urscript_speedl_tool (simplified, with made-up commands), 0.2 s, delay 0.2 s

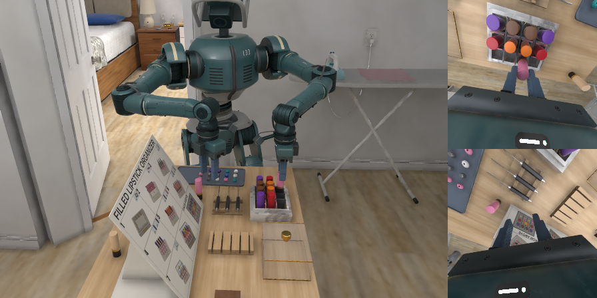R -53 586 1021, 0 100 0, 67 0 -74, 42. L 182 620 1060, 0 100 1, 5 -1 100, 22. Base. Camera 736, -1 44 90, 100 1 0

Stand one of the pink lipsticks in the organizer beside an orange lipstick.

right: speedl(in_tool([0.000, 0.000, 0.000, 0.00, 0.00, 0.00]), a=5)
right: rq_move(157)
left: speedl(in_tool([0.001, 0.000, 0.035, 0.01, -0.01, 0.00]), a=5)
left: rq_move(226)
set_base([0.000, 0.000, 0.00])
